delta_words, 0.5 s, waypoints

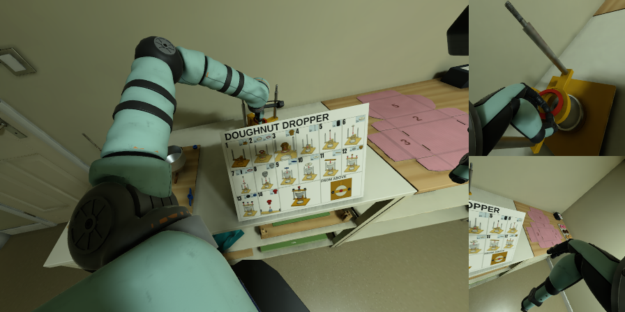R 251 158 124, 0 100 0, 79 0 62, 81, tips 13 -10 103, 18 89 104, 3 90 105. L 56 424 570, 3 100 -9, 3 -9 -100, 0, tips 15 -29 90, 16 -45 92, 5 -37 54. Base. Head 52 41. Camera 530, -10 73 68, 99 13 0

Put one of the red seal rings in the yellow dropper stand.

R right 0 L down 10 away 2t501496498i500504498m500500500 B500500500
